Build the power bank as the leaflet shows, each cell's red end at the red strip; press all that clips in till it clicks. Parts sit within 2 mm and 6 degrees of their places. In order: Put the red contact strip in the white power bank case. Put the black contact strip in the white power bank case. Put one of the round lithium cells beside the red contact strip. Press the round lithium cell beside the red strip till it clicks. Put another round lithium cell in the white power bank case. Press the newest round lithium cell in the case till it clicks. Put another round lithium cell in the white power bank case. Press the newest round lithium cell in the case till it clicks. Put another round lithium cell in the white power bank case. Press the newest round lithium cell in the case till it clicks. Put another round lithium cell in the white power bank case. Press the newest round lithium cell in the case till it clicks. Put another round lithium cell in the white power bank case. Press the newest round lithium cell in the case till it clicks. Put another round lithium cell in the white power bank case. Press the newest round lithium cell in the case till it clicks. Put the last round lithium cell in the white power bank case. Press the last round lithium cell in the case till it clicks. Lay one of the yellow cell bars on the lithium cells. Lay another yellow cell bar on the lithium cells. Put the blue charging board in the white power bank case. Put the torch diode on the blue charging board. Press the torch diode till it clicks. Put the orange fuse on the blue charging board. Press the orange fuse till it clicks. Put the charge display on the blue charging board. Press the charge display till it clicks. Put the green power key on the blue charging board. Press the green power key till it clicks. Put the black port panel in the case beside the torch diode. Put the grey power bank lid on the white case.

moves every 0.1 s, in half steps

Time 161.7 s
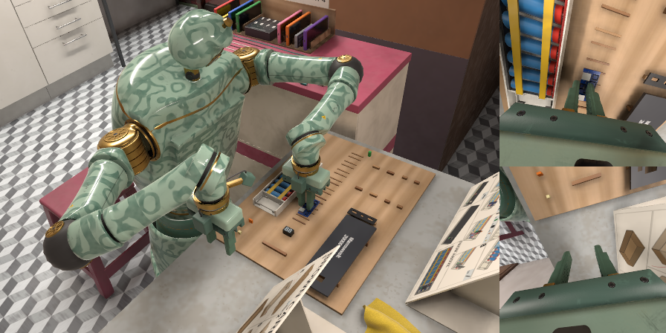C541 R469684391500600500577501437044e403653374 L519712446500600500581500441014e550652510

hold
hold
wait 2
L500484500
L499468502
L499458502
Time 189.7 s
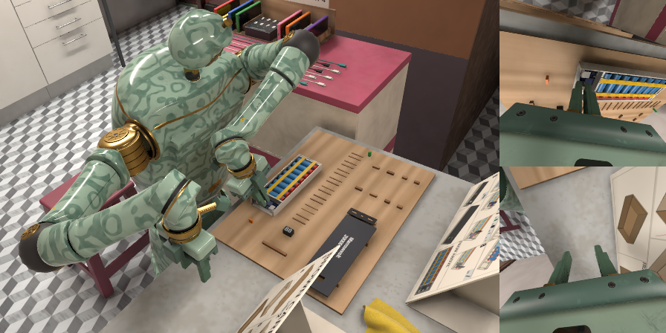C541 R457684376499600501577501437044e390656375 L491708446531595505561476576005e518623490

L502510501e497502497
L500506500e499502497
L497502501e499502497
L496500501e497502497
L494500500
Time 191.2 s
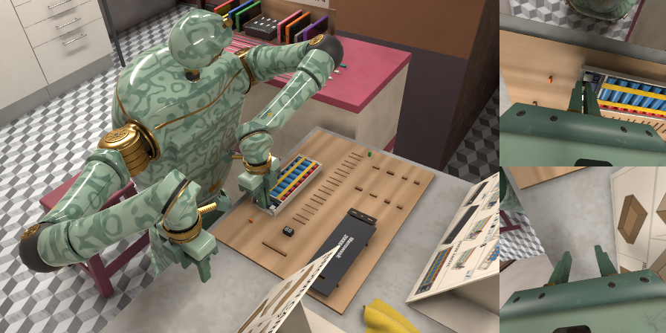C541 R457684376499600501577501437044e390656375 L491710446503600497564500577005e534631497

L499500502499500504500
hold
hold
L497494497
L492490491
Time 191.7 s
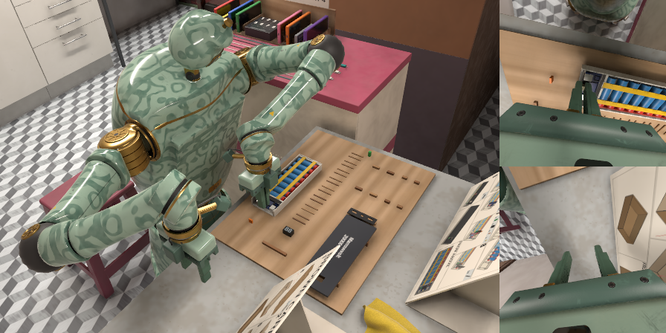C541 R457684376499600501577501437044e390656375 L491710446502600497564501577005e535631498

L481492479
L474496471
L478504476
L489510488
L497514497
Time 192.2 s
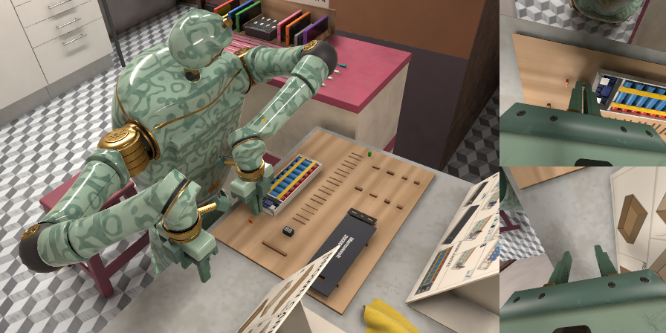C541 R457684376499600501577501437044e390656375 L486710440503600497564500577005e530632493

L498514499
hold
hold
hold
L499500502
L499502502
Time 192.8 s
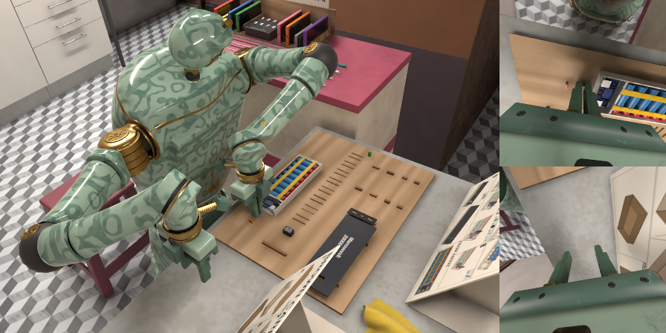C541 R457684376499600501577501437044e390656375 L486712440503600497564501577005e530633492

L499504502
hold
L500502500
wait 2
L499502502
hold
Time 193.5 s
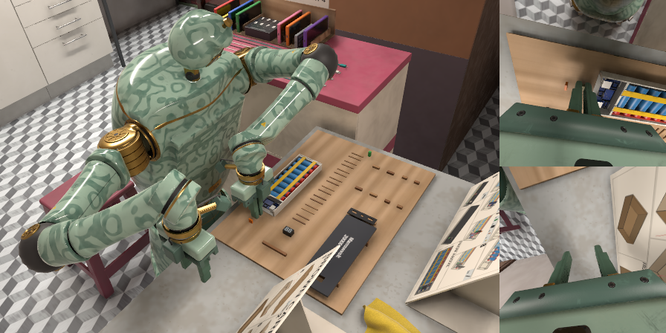C541 R457684376499600501577501437044e390656375 L486713440503600497564501577005e530634492

L499498502
hold
hold
hold
L500500500
hold
L499500502500500500510
L499500502500500500508
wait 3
L500498500
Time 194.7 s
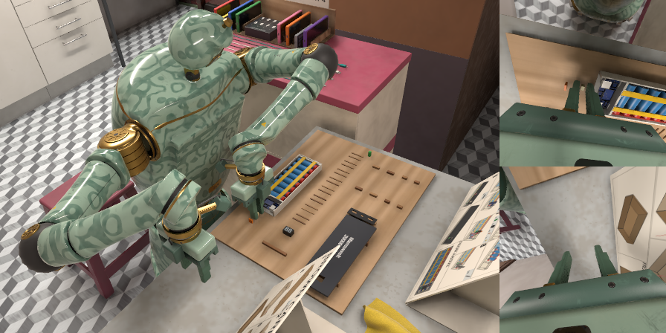C541 R457684376499600501577501437044e390656375 L486713440502600497564501577012e530634492

L498496499
L497494501503500503500
L497492501506500506500
hold
L499498502
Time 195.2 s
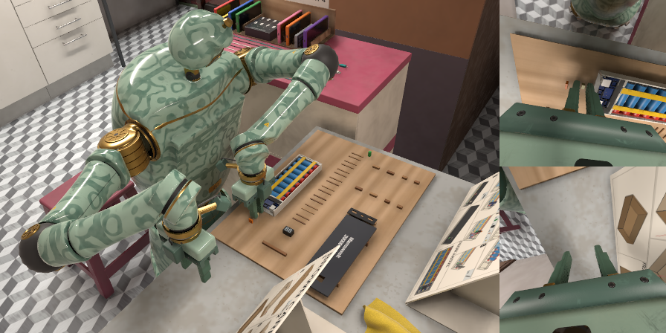C541 R457684376499600501577501437044e390656375 L486712440500600500564500577013e530634492

hold
hold
L500500500500500500487
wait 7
L499500502
hold
hold
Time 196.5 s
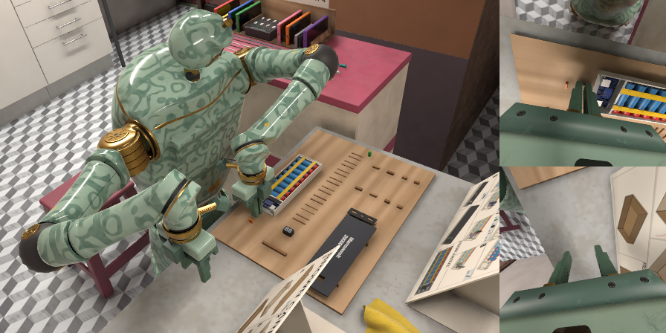C541 R457684376499600501577501437044e390656375 L486712440500600500564500577005e530634492

L499486502
L503474505501500496500
L514478515504498480500
L526488525508498463500
L525494527508500461500
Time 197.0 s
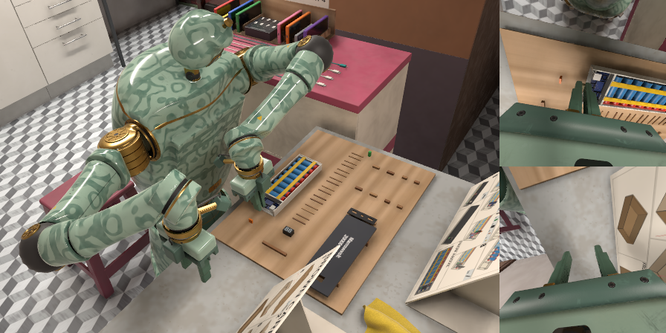C541 R457684376499600501577501437044e390656375 L489708443514599503563489577005e525627492

L522498522508500467500
L513498512504500480500
L505498506
hold
hold
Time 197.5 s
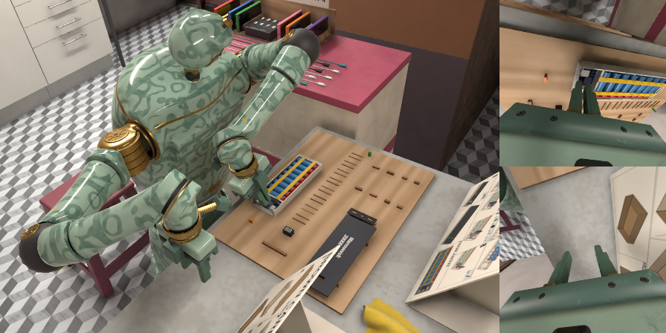C541 R457684376499600501577501437044e390656375 L492708446530595506560476576005e519622490

L498504499
L498508499
L497508501
L497504501
L496502501
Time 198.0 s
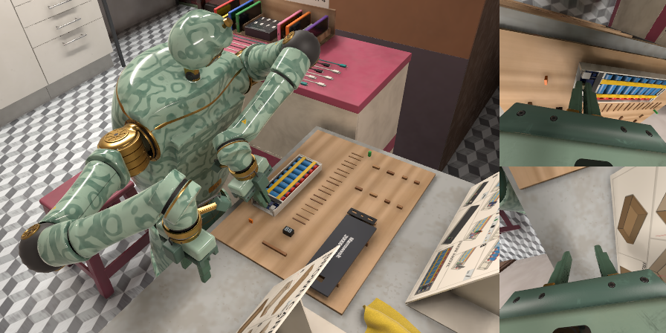C541 R457684376499600501577501437044e390656375 L492709446530595506560476576005e518623490

hold
L494502500501500503500
L492502499
hold
L497502501499500502500
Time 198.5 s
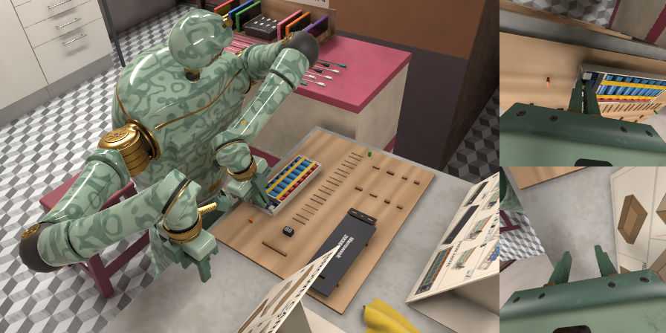C541 R457684376499600501577501437044e390656375 L491709446529595507560476576005e518623489

L499502502497500510500
L499504502496500520500
L501504503493500527500
L502504501494500532500
L502502501495500528500
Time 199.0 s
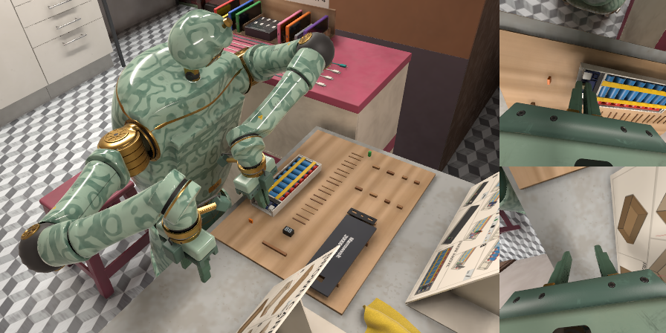C541 R457684376500600501577501437044e390656375 L491710446510599503564492577005e529628495

L502500501495498523500
hold
L501502503499500504500
hold
hold
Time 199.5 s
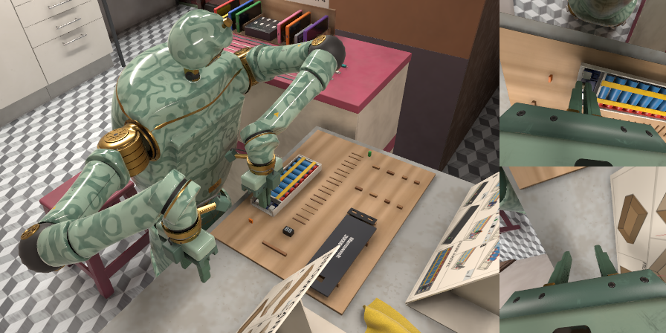C541 R457684376500600501577501437044e390656375 L491710446499600500563501577005e536632498

L499500502500500500510
L499500502500500500505
hold
L500500500
hold
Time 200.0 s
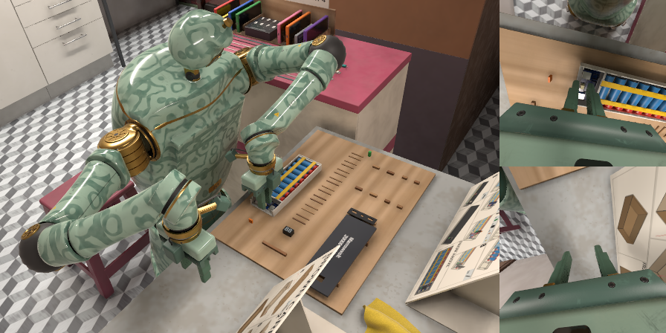C541 R457684376499600501577501437044e390656375 L492710446499600500563501577015e536632498

hold
L499498502
L499490502
L498484499
L492488493501502498500
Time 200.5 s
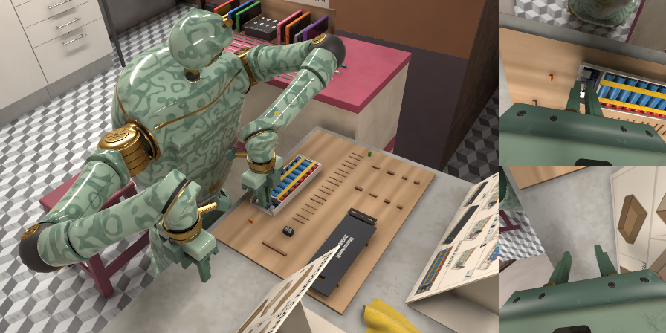C541 R457684376499600501577501437044e390656375 L492708446499600500563501577009e535631499

L485496489
L490506491
L497514497
L500516500
L499520502
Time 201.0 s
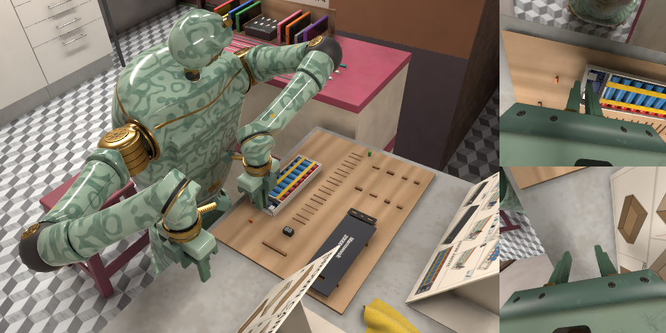C541 R457684376500600501577501437044e390656375 L490709444500600500564500577009e533631496

L499520502
L501518503
L501506503
L501494503
L499478502
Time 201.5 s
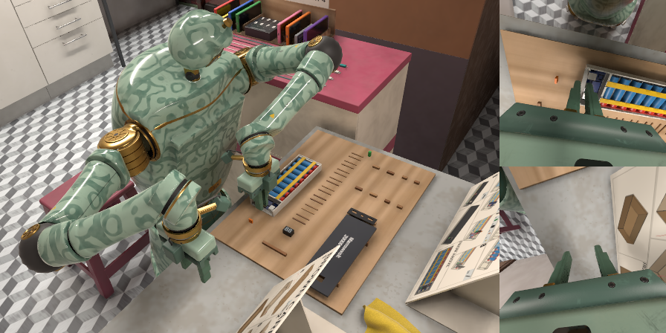C541 R457684376499600501577501437044e390656375 L490709444500600501564500577009e533631496

L499464502
L499474502
hold
hold
hold
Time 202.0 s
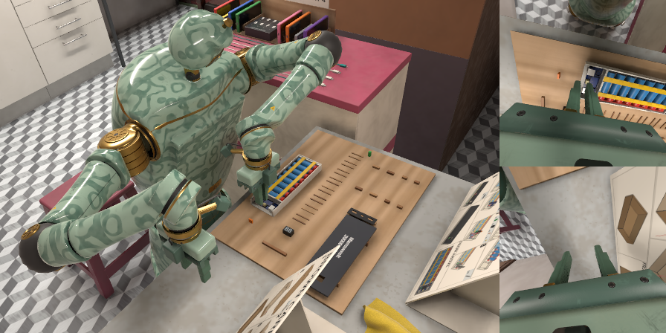C541 R457684376499600501577501437044e390656375 L490704444500600500564500577009e533628498

L496494499500510500513
L493490496500524500500
L487492488500548500500
L483498482500574500500
L479500479500588500500
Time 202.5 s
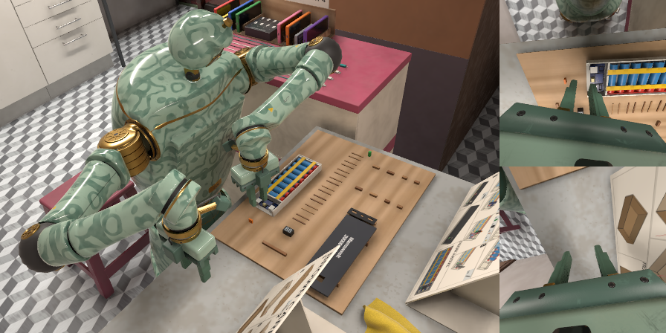C541 R457684376499600501577501437044e390656375 L487703442500600500587500549022e533633495

L478500478500590500500e498552472
L478500478500592500500
L477500480501592498500
L479500481501588498500
L481500481500582500500
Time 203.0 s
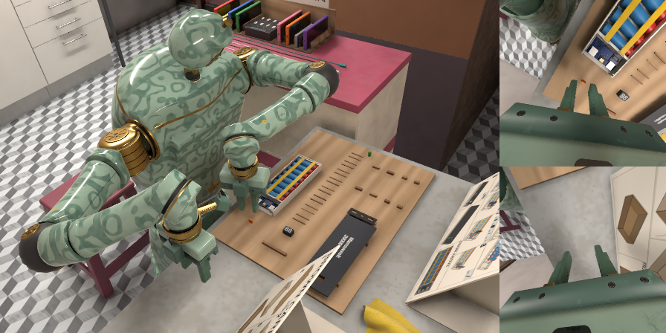C541 R457684376499600501577501437044e390656375 L482703436500600501596500472022e530645487

L485506487498558499500
L492512493498532499500
L497510497500514500500
hold
L499500502
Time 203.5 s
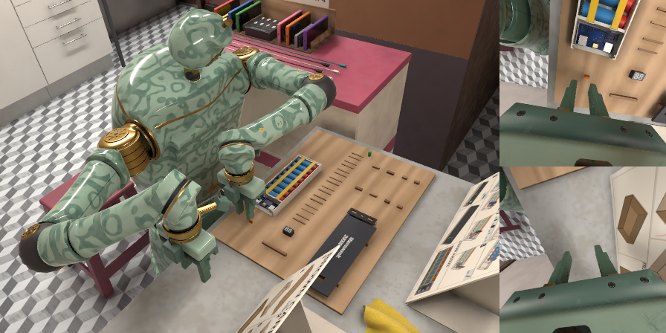C541 R457684376499600501577501437044e390656375 L480705433500600500578500437022e529651485

hold
hold
L506504500500498500500
L513510500
L511520499498498499500
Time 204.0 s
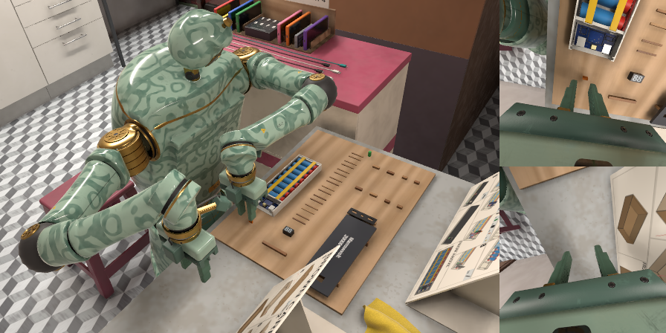C541 R457684376499600501577501437044e390656375 L481706433500600500579500438022e530651485

L502528501
L500522500
L500514500
Le501514498
hold
